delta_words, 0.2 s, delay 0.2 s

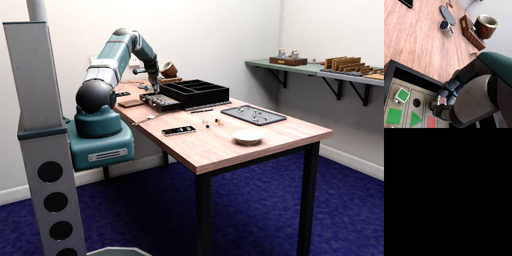R -207 361 1754, 14 99 10, -4 -9 100, 7, tips 16 34 124, 21 59 126, 5 53 125. Base. Camera 419, -1 31 95, 100 3 0

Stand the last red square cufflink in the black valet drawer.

R down 6 tipaway 0 close 7t502507498i499493498m500499500 B500500500
